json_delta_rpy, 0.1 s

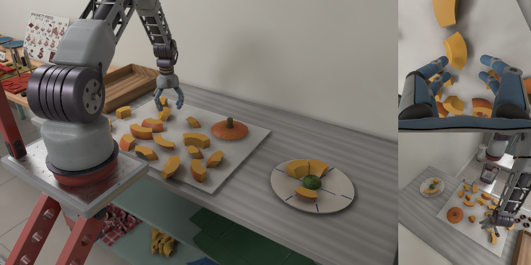R 782 215 81, -1 -1 -100, 72 -70 0, 59, tips 18 -38 146, 18 37 146, -18 37 146, -18 -37 146. Base. Camera -193 -627 751, 69 49 -54, 57 -82 -2

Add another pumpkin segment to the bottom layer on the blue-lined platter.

{"arm": {"position": {"x": 0.9, "y": 4.6, "z": -1.1}, "rotation": {"roll": 0.1, "pitch": -0.2, "yaw": 0.3}}}
